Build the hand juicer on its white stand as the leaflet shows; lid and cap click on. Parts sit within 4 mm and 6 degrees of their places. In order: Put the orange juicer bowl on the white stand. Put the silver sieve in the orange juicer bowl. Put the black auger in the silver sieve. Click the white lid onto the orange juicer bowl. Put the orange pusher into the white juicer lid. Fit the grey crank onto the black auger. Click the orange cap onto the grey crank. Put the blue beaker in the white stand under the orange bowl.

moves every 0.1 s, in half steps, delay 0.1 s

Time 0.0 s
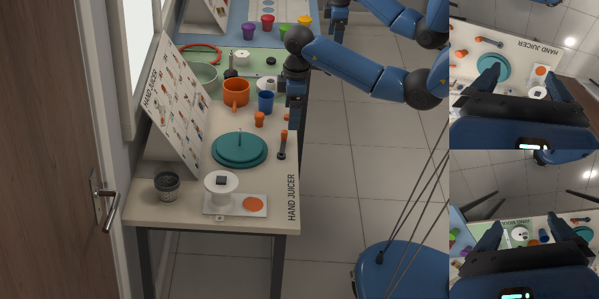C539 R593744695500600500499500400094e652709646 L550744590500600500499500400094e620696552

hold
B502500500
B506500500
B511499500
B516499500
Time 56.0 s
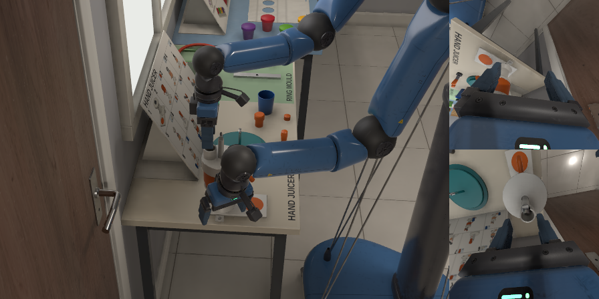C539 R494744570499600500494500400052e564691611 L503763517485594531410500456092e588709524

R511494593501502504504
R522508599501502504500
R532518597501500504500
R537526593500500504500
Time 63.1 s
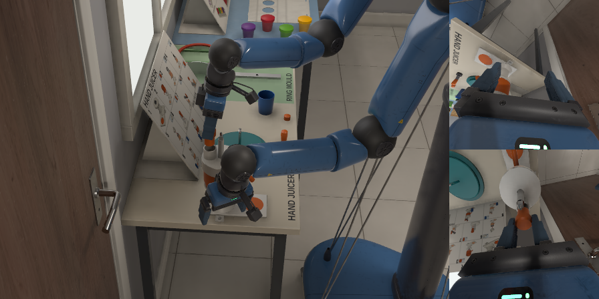C539 R494740565482598501493500400033e570694609 L503763518485594531410500456092e588709524

hold
hold
R501500502
hold
R501502502
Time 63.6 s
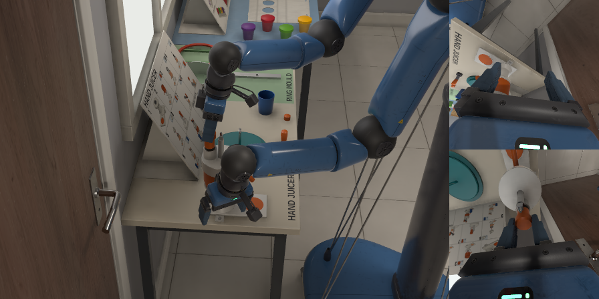C539 R494740565482598501493500400033e570694609 L503763518485594531410500456092e588709524

R501506502
R502510499
R502510499
R500510500
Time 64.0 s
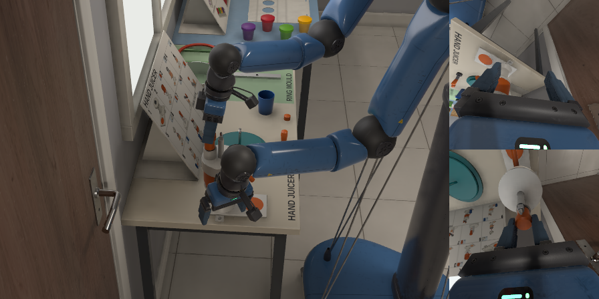C539 R494743565482598501493500400033e570694609 L503763518485594531410500456092e588709524

R500510500
R500510500
R501510502
R501510502
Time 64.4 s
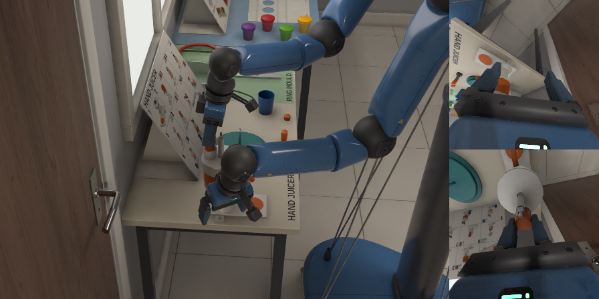C539 R494745565482598501493500400033e570694609 L503763518485594531410500456092e588709524

R502510499
R500510500
R500512500
R500510500
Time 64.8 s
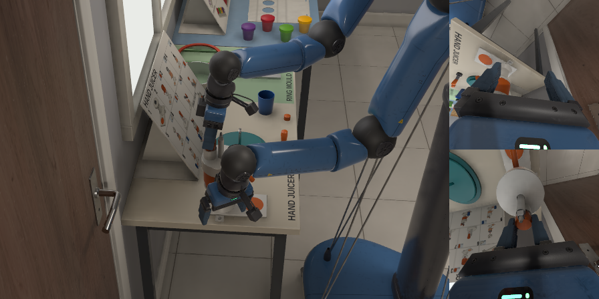C539 R494747565482598501493500400033e571694609 L503763518485594531410500456092e588709524

R500510500
R502510499
R503508501
hold
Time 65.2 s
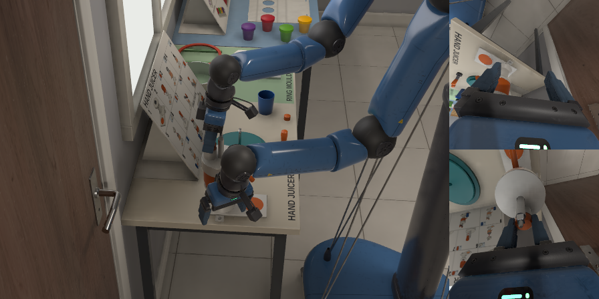C539 R494749565482598501493500400033e571695609 L503763518485594531410500456092e588709524

hold
R500500500
hold
hold
hold
R500500500500500500517
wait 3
